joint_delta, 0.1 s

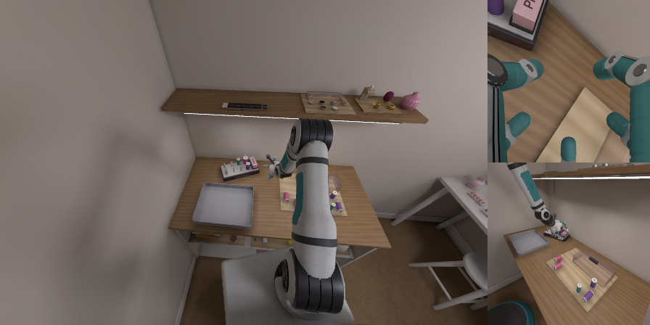R joints 17 53 105 -14 -22 115, 702 -165 977, 68 -10 -73, -36 -91 -21, 87, tips 0 -52 146, 48 -16 147, 30 41 147, -30 41 146, -49 -16 147. Torso joints 876. Base. Camera 22 171 1822, 67 -13 -73, -19 -98 0

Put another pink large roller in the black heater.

R542489540484486500501t500500500i500500500m500500500r500500500l500500500 B500500500
